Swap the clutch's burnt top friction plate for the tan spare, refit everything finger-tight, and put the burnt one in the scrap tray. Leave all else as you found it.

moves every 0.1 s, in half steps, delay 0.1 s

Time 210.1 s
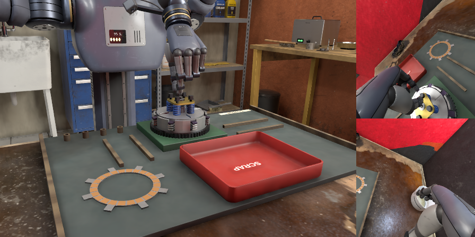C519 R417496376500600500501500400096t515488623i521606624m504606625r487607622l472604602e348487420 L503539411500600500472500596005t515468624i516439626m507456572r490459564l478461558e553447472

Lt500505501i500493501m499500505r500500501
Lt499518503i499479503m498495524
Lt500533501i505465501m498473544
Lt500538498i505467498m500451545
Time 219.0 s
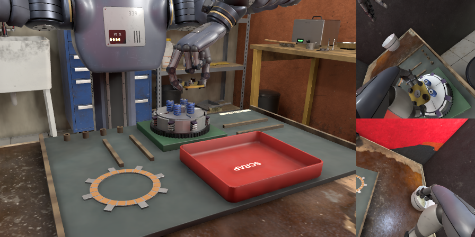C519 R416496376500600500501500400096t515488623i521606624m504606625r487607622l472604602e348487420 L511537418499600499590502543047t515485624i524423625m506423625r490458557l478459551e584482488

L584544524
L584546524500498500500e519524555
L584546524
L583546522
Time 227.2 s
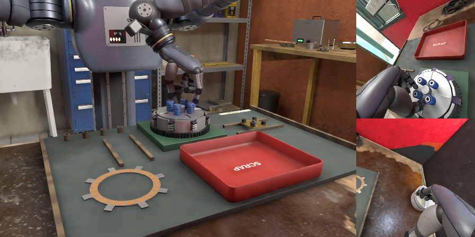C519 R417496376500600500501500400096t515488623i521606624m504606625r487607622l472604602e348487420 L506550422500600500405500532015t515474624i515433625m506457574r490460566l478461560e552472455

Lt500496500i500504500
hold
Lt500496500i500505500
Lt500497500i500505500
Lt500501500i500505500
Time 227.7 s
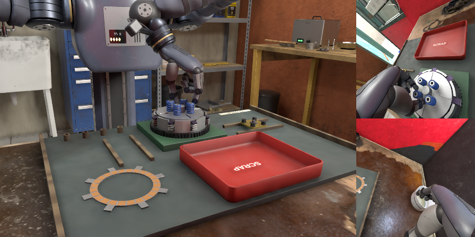C519 R417496376500600500501500400096t515488623i521606624m504606625r487607622l472604602e348487420 L507550422500600500405500532010t515471624i515435626m506457574r490460566l478461560e552472455

Lt500502500i501507500
Li501508499
Li501508499
Li501507499
Lt500497500i500504499
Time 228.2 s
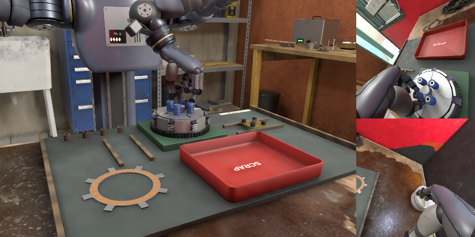C519 R417496376500600500501500400096t515488623i521606624m504606625r487607622l472604602e348487420 L507550422500600500405500532008t515472624i516442626m506457574r490460566l478461560e552472455

Lt501492498i501508497m500500498r500500498l501500498
Lt500490498i501509497m500500497r500500497
Li502510497l501499497
Lm500500497r500500497l501500497
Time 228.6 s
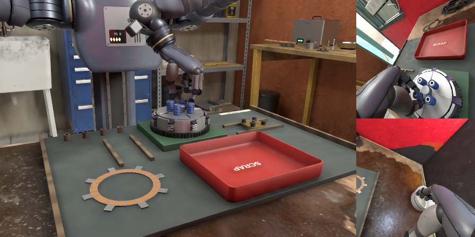C519 R417496376500600500501500400096t515488623i521606624m504606625r487607622l472604602e348487420 L507550422500600500405500532006t515471624i516443626m506456572r490460564l479461558e552472455

Lt501491498m500500497r500500497
Lm500500497r500500497l500500498
L498496501m500500497r500500497l500500498
L498474501
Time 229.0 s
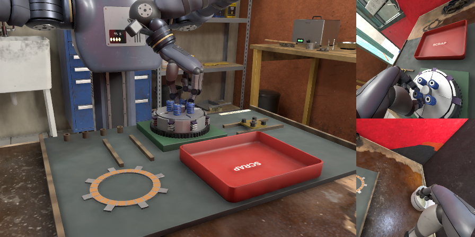C519 R417496376500600500501500400096t515488623i521606624m504606625r487607622l472604602e348487420 L507550422500600500405500532006t515471624i516443626m506456569r490460561l479461555e552472455

L500450500t501492498m500500497r500499497l500499498e496454519
L501436502e491434527
L503434501m500500497r500499498l500499498e498446529
L519438495e517464532
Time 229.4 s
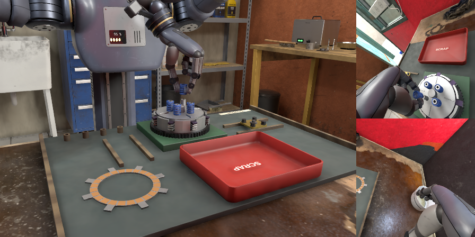C519 R416496376500600500501500400096t515488623i521606624m504606625r487607622l472604602e348487420 L507539422500600500405500532006t515471624i517443626m506456566r490459558l479460553e551464459

L543448488t502491498m500499498r500499498l500499498
L569478484
L588508479
L596528476m500500499r499499499l500499500
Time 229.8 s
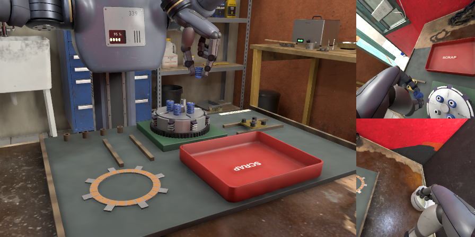C519 R416496376500600500501500400096t515488623i521606624m504606625r487607622l472604602e348487420 L515531420500600500405500532007t515471624i517443626m506455564r490458556l478459551e558459466

L598534478
L597536478
L595536479
L588540479
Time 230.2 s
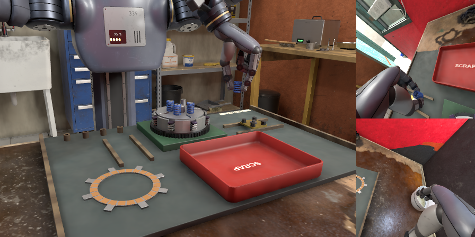C519 R417496376500600500501500400096t515488623i521606624m504606625r487607622l472604602e348487420 L539539414500600501405499532007t515471624i517443626m506455563r490457556l478458551e570466475

L580542480
L559548486
L538552492
L519550495
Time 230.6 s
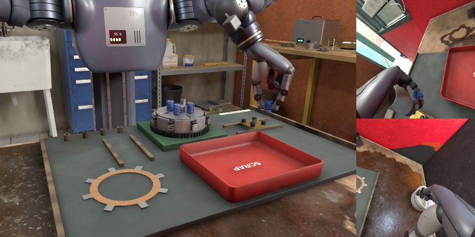C519 R417496376500600500501500400096t515488623i521606624m504606625r487607622l472604602e348487420 L554547411500600501405499532007t515471624i517443626m506455563r490457556l478458551e577474480

L510546498
L504540499
L502536499e499514492
L500534500e496510491
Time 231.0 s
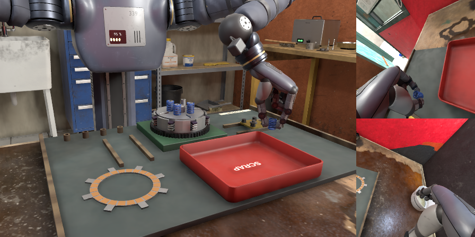C519 R417496376500600500501500400096t515488623i521606624m504606625r487607622l472604602e348487420 L557559410500600500405500532007t515471624i517443626m506455563r490457556l478458551e578479478

L498530501
L498518501
L500506500
hold
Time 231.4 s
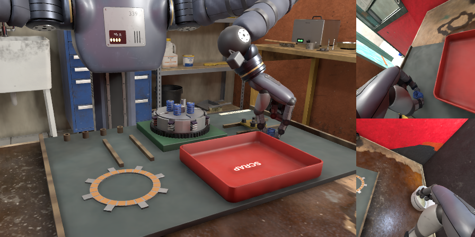C519 R417496376500600500501500400096t515488623i521606624m504606625r487607622l472604602e348487420 L557564410500600500405500532007t515471624i517443626m506455563r490457556l478458551e577482477

hold
Lt501493499i501507498
Lt500498499i500502499
Lt500501500i500499500
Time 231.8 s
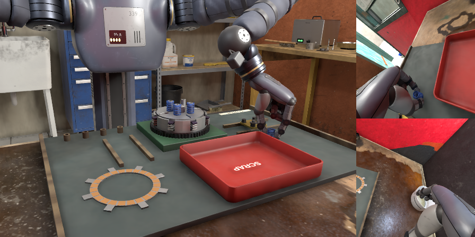C519 R417496376500600500501500400096t515488623i521606624m504606625r487607622l472604602e348487420 L557564410500600500405500532007t515471625i517443626m506455563r490457556l478458551e577482477

Lt500502500i500498500
Lt500503500i500497500
Lt500504500i499496500
Lt500505500i499490500m500499503r500500503l501502503
Lt500502500m500501504r500501503l500501503
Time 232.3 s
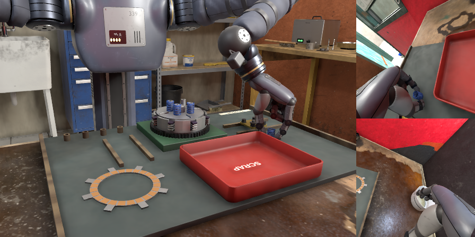C519 R417496376500600500501500400096t515488623i521606624m504606625r487607622l472604602e348487420 L557564410500600500405500532013t515475625i516439626m506455563r490457556l478458551e577482477

Lt500498500i499494500m500501508r500502507l500501504
Lr500501503l500501502
L500494500m500499504l501502504
L500468500m500500502r500500502l501501504
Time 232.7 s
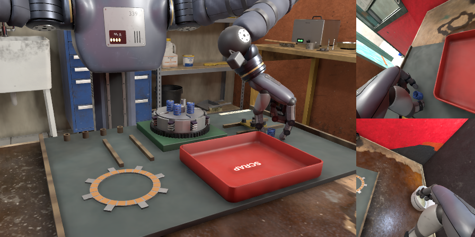C519 R417496376500600500501500400096t515488623i521606624m504606625r487607622l472604602e348487420 L557564410500600500405500532016t515475625i515432626m506456571r490459561l478460555e577482477

L498438501500502500500m500500502l501501504
L486420503500512500500m500501503e502458523
L469418503500528500500m500500502r500500502e502454527
L440442506500558500500m500500502r500500502e508468531
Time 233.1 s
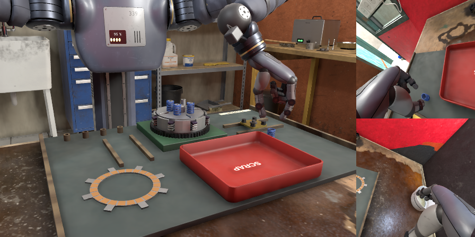C519 R417496376500600500501500400096t515488623i521606624m504606625r487607622l472604602e348487420 L555550410500600500408500538015t515474625i515432626m506457573r490459564l479461559e578476480

L411468508501584502500e511484530
L399488511501598502500e512496525
L395498510500602500500e509502518
L392504509500604500500r500501501e505506509
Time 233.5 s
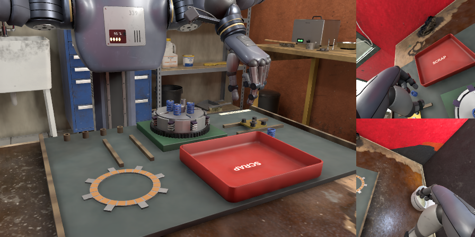C519 R417496376500600500501500400096t515488623i521606624m504606625r487607622l472604602e348486420 L536544412500600501449499586015t515474625i515432626m506457574r490459565l479461560e580471486

L392504509500604500500e503506501
L403502509499594503500r500500501e497506493
L419502507499576503500e495502487
L455502504499544503500
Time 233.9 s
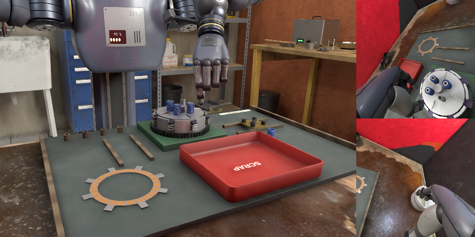C519 R417496376500600500501500400096t515488623i521606624m504606625r487607622l472604602e348487420 L516544414501600500513499599015t515474625i515432626m506457574r490460566l479461560e580472486

L485502501
L499502498501502502500
hold
L500500500
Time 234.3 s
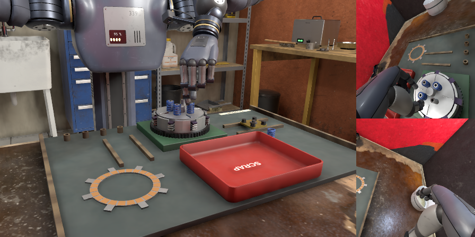C519 R417496376500600500501500400096t515488623i521606624m504606625r487607622l472604602e348487420 L510544414500600500532500595015t515474625i515432626m506457574r490460566l479461560e579472485

L500504500
L500522500
L501538502
L501528502
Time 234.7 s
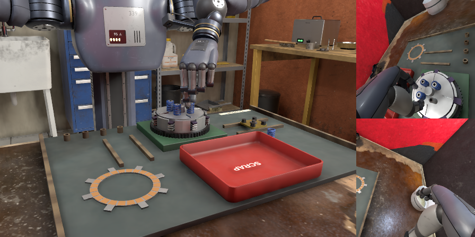C519 R416496376500600500501500400096t515488623i521606624m504606625r487607622l472604602e348487420 L510546414500600500532500595015t515474625i515432626m506457574r490460566l479461560e579474484

L500510500
hold
Lt500495500i500506500
Li500507500
